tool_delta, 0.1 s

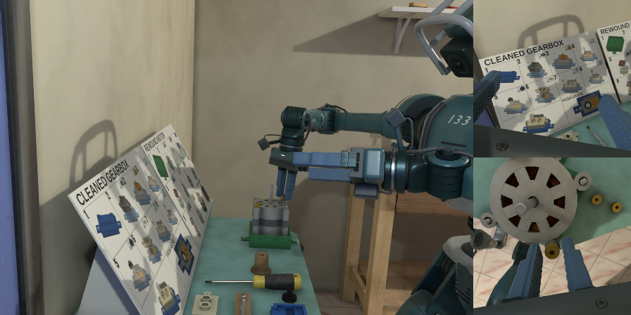R 144 329 1158, -8 99 -6, -57 0 82, 23. L 127 155 716, -93 7 37, 37 38 85, 110. Base. Camera 453, 1 20 98, 100 -4 0

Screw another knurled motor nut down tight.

R500500500500490500500 L500500500
